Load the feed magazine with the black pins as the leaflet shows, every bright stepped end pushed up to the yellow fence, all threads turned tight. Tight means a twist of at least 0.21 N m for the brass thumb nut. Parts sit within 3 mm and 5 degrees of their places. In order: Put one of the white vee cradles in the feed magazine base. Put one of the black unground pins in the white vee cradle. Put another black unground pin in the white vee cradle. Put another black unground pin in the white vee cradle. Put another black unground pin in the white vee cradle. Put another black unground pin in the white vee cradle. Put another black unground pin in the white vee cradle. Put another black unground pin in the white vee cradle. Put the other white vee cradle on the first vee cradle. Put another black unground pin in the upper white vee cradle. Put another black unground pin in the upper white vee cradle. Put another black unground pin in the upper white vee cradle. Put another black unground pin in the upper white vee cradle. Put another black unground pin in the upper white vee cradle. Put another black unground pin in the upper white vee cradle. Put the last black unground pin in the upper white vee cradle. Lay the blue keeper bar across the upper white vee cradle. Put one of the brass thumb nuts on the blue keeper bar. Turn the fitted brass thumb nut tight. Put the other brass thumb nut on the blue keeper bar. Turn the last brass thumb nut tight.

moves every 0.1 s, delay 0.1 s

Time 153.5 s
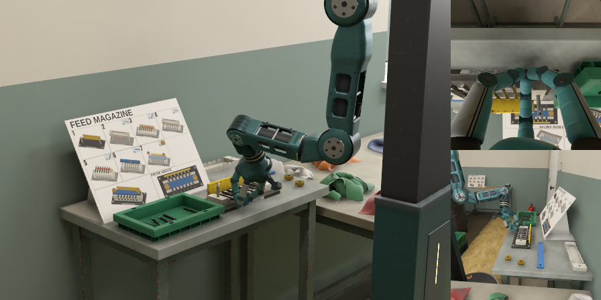C515 R506667732471591528407480470004t500490652i509505652m491505652e566613682

R498500501
R498500501
hold
hold
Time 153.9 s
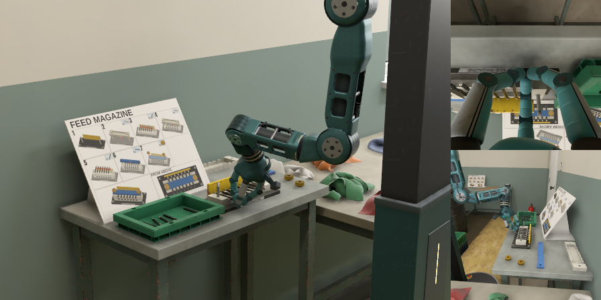C515 R505667732471592528407480470004t500490652i509505652m491505652e565613682

hold
R501499499
R503498497m499500501
R505491495501500502500
R506483494503500503500
R506475494504500505500
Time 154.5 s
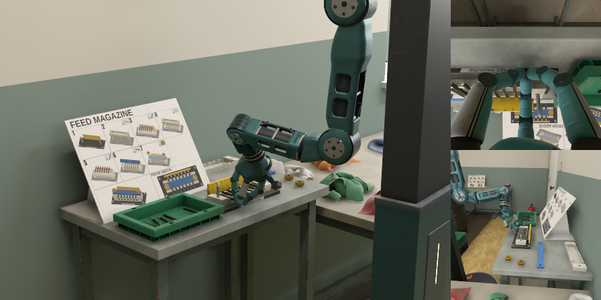C515 R506666732470591529407479470005t500490652i509505652m490506653e567613681

R505471496505500505500
R504475498503500504500
R501482499502500503500
hold
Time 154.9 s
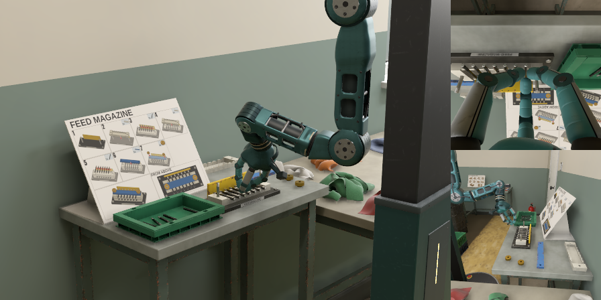C515 R508655730465587534408475468005t500490652i509505652m490506653e572613679

R499497500
hold
hold
R497499503501496497500t500497500i502501501m498501500
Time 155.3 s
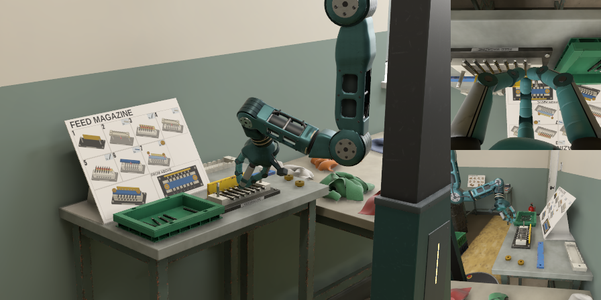C515 R508653730463587534409474468005t500490652i509505652m490506653e572613679

R494499506501491494500t500491500i507504501m493504500
R488498512501482489500t500490500i509505500m492505500
R483496517501475484500
R478495522501467480500
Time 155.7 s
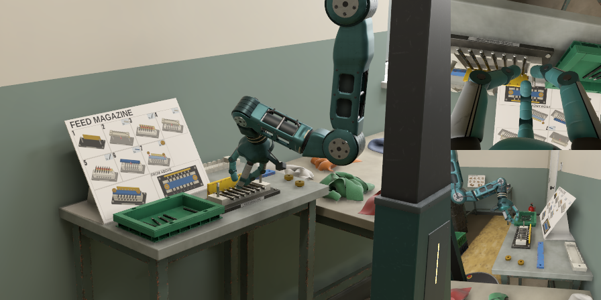C515 R505652733468590529414484452021t500481653i516509652m484509653e568613680

R475494525500461478500
R473494526499458479500
R474493526497457481500
R474494525495458483500
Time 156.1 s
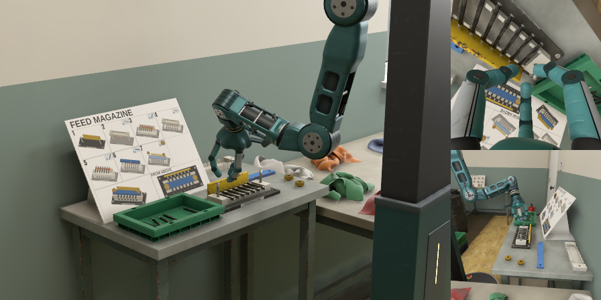C515 R495650743483598515450504414025t500479653i518511652m482510653e554611688

R475494525495460486500
R479495522495468490500
R483496518496477493500
R488497511497487496500
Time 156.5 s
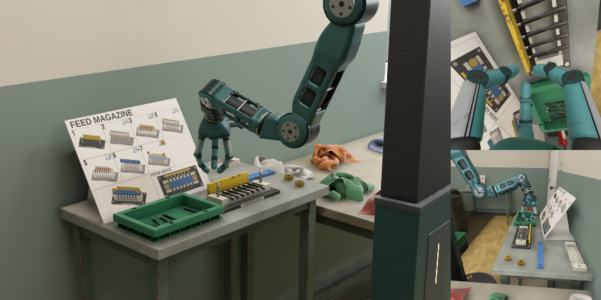C515 R486648752498600502499502400025t500479653i518511652m482510653e542607697

R493498506499494499500
hold
hold
hold
